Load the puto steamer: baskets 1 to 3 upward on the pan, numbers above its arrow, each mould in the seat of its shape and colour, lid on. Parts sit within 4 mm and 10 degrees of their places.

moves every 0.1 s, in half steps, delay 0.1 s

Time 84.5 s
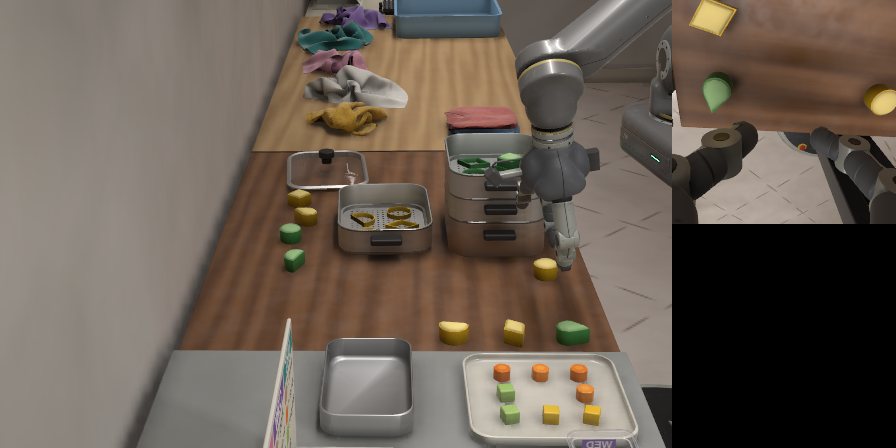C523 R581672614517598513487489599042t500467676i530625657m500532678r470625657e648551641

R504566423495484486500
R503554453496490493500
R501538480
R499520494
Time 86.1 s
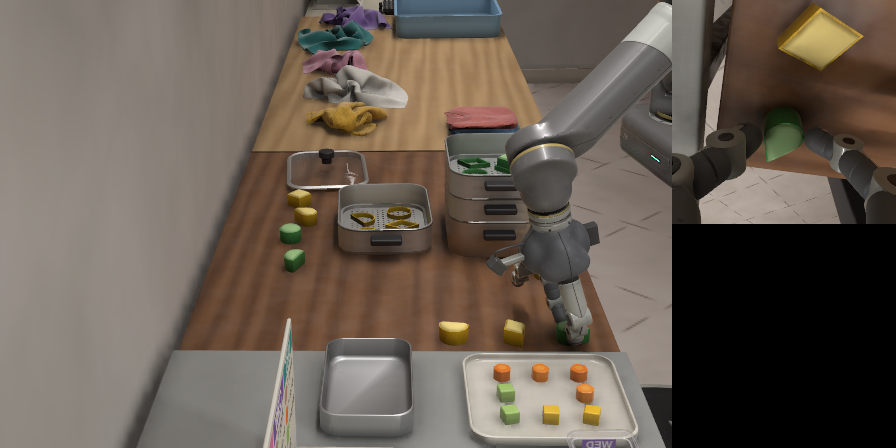C523 R581691605521597512480492598031t500472676i530624657m500526678r470621661e640566631

Rt500501500m500499500
Rt500503499i500499500m500494498r500501499
Rt500504498i500496504m500493497r500497502
R500496502t500505499i500494505m500492498r500495504
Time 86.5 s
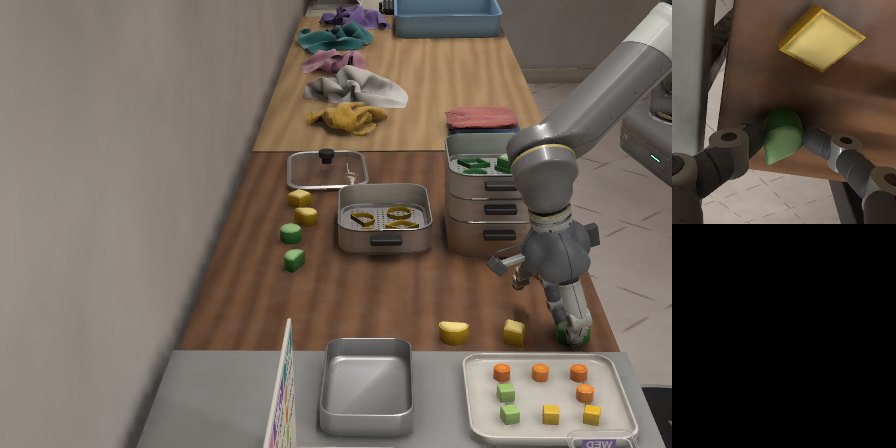C523 R582691605520597512480493598029t500472676i530620661m500524678r470620661e640566631

R500480508500502500500t500505499i500495504r500496504
R500458518502508500500i500496503r500498501e511476513
R497434547502518500500i500496503e516458528
R493420572502528500500i500496503r500496502
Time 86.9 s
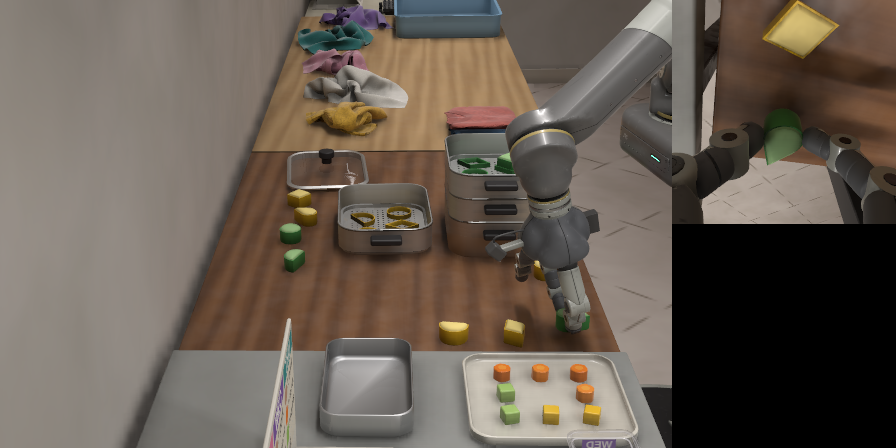C523 R581682610521597511487492599028t500473676i530615665m500524678r470614666e643560634

R493418591504538499500i500496502r500493504
R493424599507542498500r500493505
R491434605507542498500i500497502r500494504
R490438609506544499500i500494503
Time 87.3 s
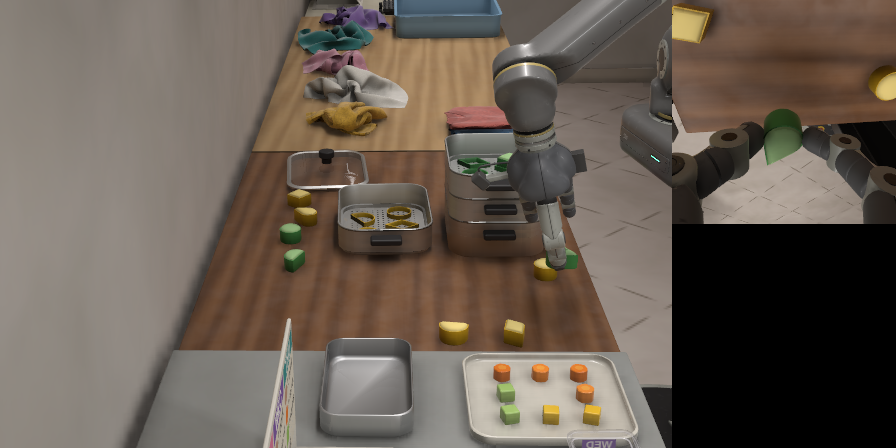C523 R579665631524597506518489598028t500473676i530610668m500524678r470606671e645546647

R491442613507546498500
R491446613505546497500e499466545
R491452615505546497500
R492456617507548496500
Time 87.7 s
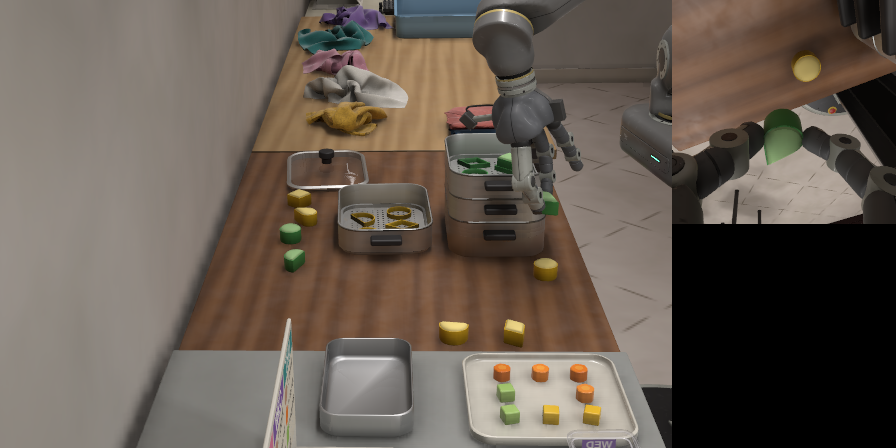C523 R578653656526597500551486585028t500473676i530604671m500524678r470605672e645537659

R490462621507550496500
R489470623505550495500
R489484625505550495500
R489498623505548495500
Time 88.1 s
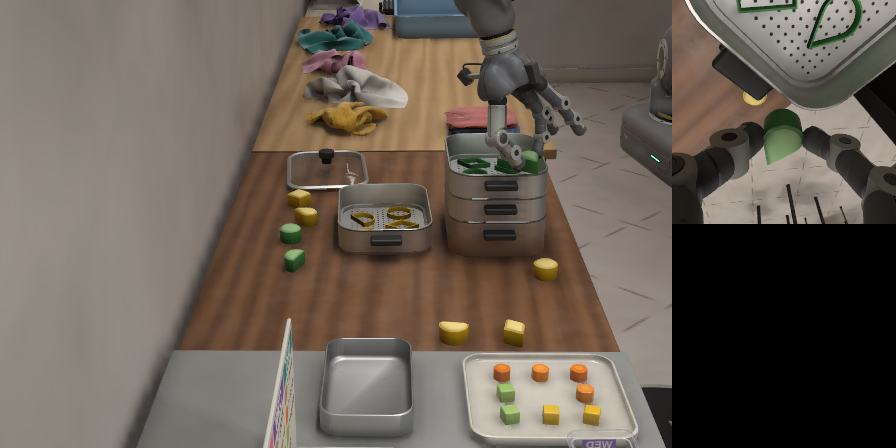C523 R576647683528596492579482559028t500473676i530604671m500524678r470605672e640533666

R492526603505542495500
R495548579503532497500
R497550547502518499500
R498536518
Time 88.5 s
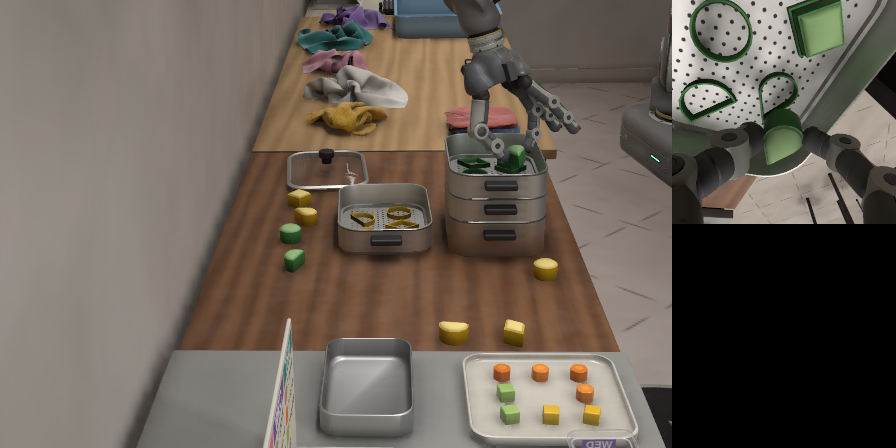C523 R574655701528595486590479537028t500473676i530604671m500524678r470605672e626537665

R499518504504502501500
R500506500
hold
hold
